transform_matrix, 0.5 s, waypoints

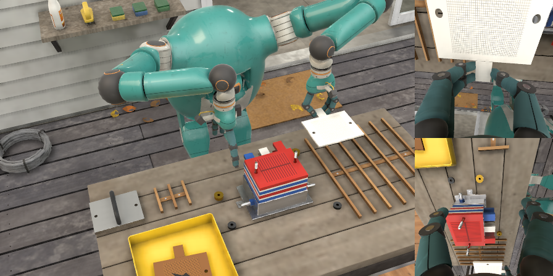R 490 -126 197, 2 1 -100, -100 0 -2, 126, tips 0 -75 145, 12 74 146, -12 73 146. L 408 217 158, 4 6 -100, 0 -100 -6, 21, tips 0 19 144, 12 -20 147, -12 -20 146. Base. Camera 1437 -438 1146, -71 19 -68, 31 95 -5
right matrix: 0.000 -1.000 0.024 0.490 -1.000 0.000 0.011 -0.126 -0.011 -0.024 -1.000 0.197; gripper: 0.126; thumb: 0.000 -0.075 0.145; index: 0.012 0.074 0.146; middle: -0.012 0.073 0.146
left matrix: 0.999 0.003 0.043 0.408 0.000 -0.998 0.064 0.217 0.043 -0.063 -0.997 0.158; gripper: 0.021; thumb: 0.000 0.019 0.144; index: 0.012 -0.020 0.147; middle: -0.012 -0.020 0.146
base: 0.000 0.000 0.000

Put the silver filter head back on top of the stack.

right matrix: 0.000 -1.000 0.020 0.468 -1.000 0.000 0.002 -0.265 -0.002 -0.020 -1.000 0.147
left matrix: 0.999 0.003 0.044 0.449 0.000 -0.998 0.060 0.086 0.044 -0.060 -0.997 0.200; gripper: 0.006; thumb: 0.000 -0.014 0.126; index: 0.012 0.009 0.134; middle: -0.012 0.005 0.135
